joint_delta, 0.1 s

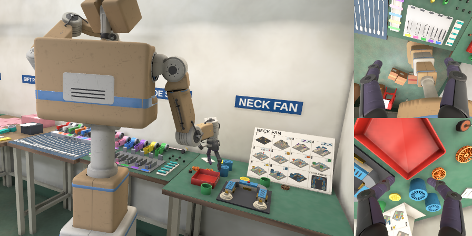R joints 9 11 28 87 -32 -90 -29, 356 -485 78, 9 -17 -98, 85 52 -1, 67, tips 0 -46 146, 0 38 147. L joints 131 6 -112 85 -77 42 -104, 393 117 458, 0 0 -100, 0 -100 0, 126, tips 0 75 146, 0 -74 147. Torso joints 661. Base. Camera -917 -425 558, 98 13 -18, 14 -99 7

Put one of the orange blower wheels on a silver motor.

R574537403381535554525490t500508500i500496500 L500500500501500500501500 B500500500
